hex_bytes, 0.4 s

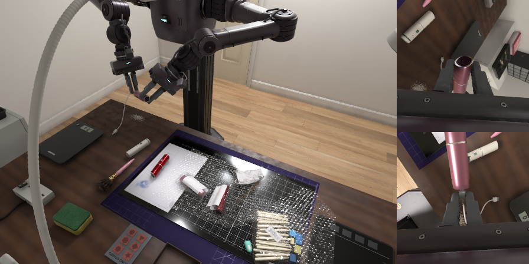R -245 506 873, 17 95 -25, -83 0 -55, 9. L -181 485 787, -74 65 -19, -62 -76 -19, 26. Camera 716, 1 63 77, 100 -1 0

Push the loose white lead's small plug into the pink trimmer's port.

7B48027FE800800800FFF800800800800800800FFD
